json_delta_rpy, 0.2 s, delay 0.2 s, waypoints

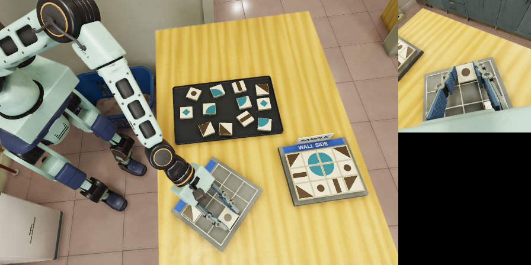R 747 -37 67, 69 -14 -71, -20 -98 0, 44. Base. Camera 794 -154 880, -26 36 -90, 90 43 -9

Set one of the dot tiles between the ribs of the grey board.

{"arm": {"position": {"x": 0.4, "y": 1.2, "z": -4.3}, "rotation": {"roll": -0.1, "pitch": -0.3, "yaw": 0.5}, "grip": 0.26}}
